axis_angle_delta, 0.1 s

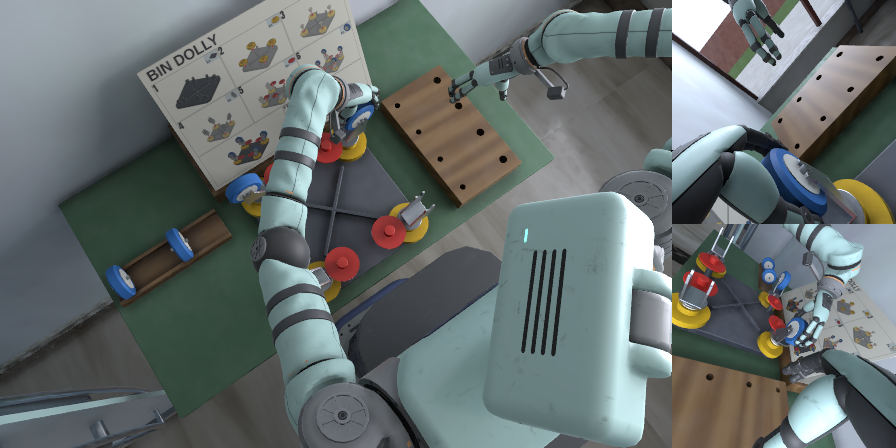R 382 -328 187, 0 0 -100, 58 82 0, 81, tips 13 -11 103, 21 89 104, 6 89 105. L 506 -123 141, 2 0 -100, -1 100 0, 68, tips 13 0 105, 20 -81 106, 5 -81 105. Base. Camera 125 196 1089, 22 -15 -96, -57 -82 0

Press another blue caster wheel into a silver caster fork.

right position: 0.0 0.0 0.0; gripper: 8.0; thumb: 0.0 0.0 0.0; index: 0.0 0.0 0.0; middle: 0.0 0.0 0.0
left position: 0.0 0.0 -0.3; rotation: -0.21 -0.77 0.60 0.1; gripper: 5.3; thumb: 0.2 -3.6 -0.5; index: -0.1 1.9 0.1; middle: 0.0 1.7 -0.1
base: 0.0 0.0 0.0
